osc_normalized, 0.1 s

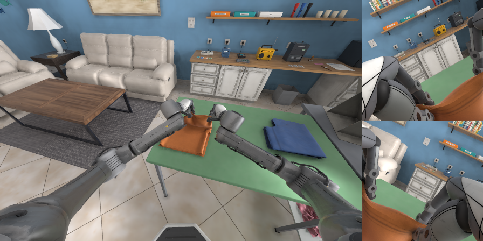R 683 -191 148, 40 16 -90, 91 -17 38, 0, tips 17 41 135, 24 55 136, 6 56 136, -11 52 131. L 719 -79 151, 26 -34 -90, -86 35 -38, 3, tips 16 -36 135, 26 -55 136, 7 -56 137, -11 -52 131. Base. Camera 139 -3 636, 73 -1 -69, -2 -100 0

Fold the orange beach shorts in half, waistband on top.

[-0.043, 0.008, -0.035, -0.011, -0.020, 0.000, 1.00, 0.000, 0.000, 0.000, 0.000, 0.000, 0.000, 0.000, 0.000, 0.000, 0.000, 0.000, 0.000, -0.043, 0.013, -0.036, -0.007, -0.019, 0.004, 1.00, 0.000, 0.000, 0.000, 0.000, 0.000, 0.000, 0.000, 0.000, 0.000, 0.000, 0.000, 0.000, 0.000, 0.000, 0.000]
